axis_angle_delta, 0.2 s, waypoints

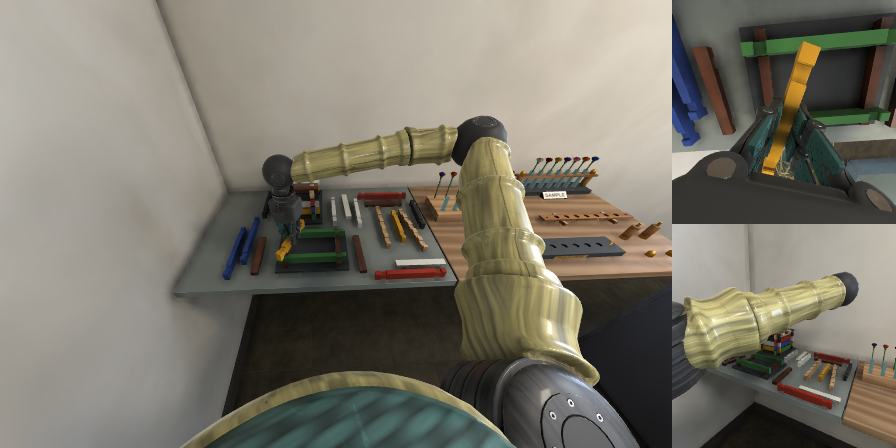R 661 -139 112, 0 0 -100, -70 -71 0, 15. Base. Head -26 41. Camera 126 -38 621, 68 -33 -66, -44 -90 0

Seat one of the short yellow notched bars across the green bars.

position: 1.8 0.5 -0.4; rotation: -0.02 -0.05 1.00 9.5; gripper: 0.9
base: 0.0 0.0 0.0
